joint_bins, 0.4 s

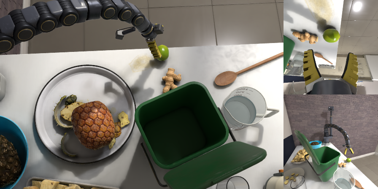R joints 4 25 -23 9 -7 15 40, 571 249 106, 45 4 -89, -11 99 -1, 69. Camera 612 -240 1138, -6 28 -96, 98 20 0

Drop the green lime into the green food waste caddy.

125 132 131 126 120 129 133 197
